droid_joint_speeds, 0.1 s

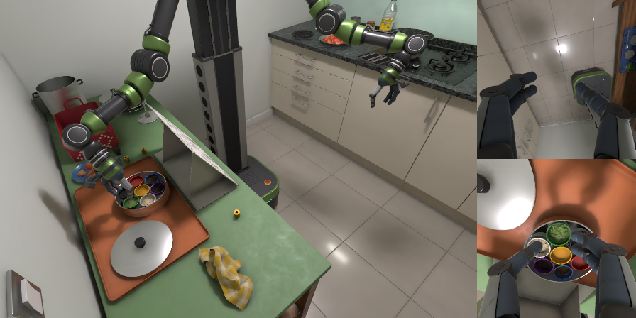R joints 69 34 47 40 -88 78, 350 -721 975, 0 1 -100, -88 -48 0, 44, tips 0 -31 146, 12 30 147, -12 30 147. L joints 20 39 46 33 -109 57, 630 357 1027, 0 0 -100, -31 -95 0, 60, tips 0 39 145, 12 -38 147, -12 -38 147. Torso joints 840. Base. Camera 1074 -699 1627, -62 40 -67, 59 80 -6

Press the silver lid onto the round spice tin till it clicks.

[0.00, 0.00, -0.01, 0.00, 0.00, -0.01, 0.65, 0.000, 0.000, 0.000, 0.000, 0.000, 0.000, 0.000, 0.000, 0.000, 0.00, -0.01, 0.02, 0.00, -0.01, 0.01, 0.52, 0.000, 0.000, 0.000, 0.000, 0.000, 0.000, 0.000, 0.000, 0.000, 0.000, 0.241, 0.016, 0.00]
